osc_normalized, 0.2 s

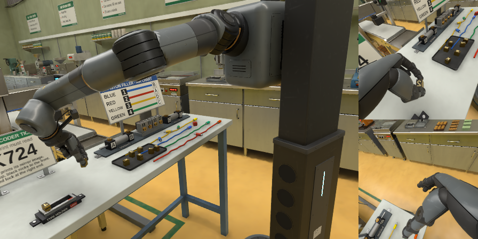R 501 -293 348, 43 60 -68, 49 -78 -38, 96, tips 17 -13 122, 29 106 123, 6 107 125, -18 107 121. L 293 615 104, -16 -33 -93, -98 19 10, 6, tips 16 -30 123, 25 -62 124, 6 -45 64, -14 -42 56. Base. Camera -502 706 445, 82 -49 -30, -53 -84 -8

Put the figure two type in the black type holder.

[0.000, 0.000, 0.000, 0.000, 0.000, 0.000, -1.00, 0.000, 0.000, 0.000, 0.000, 0.000, 0.000, 0.000, 0.000, 0.000, 0.000, 0.000, 0.000, -0.130, 0.192, -0.021, 0.015, 0.009, 0.377, 1.00, 0.000, 0.000, 0.000, 0.000, 0.000, 0.000, 0.000, 0.000, 0.000, 0.000, 0.000, 0.000, 0.000, 0.000, 0.000]
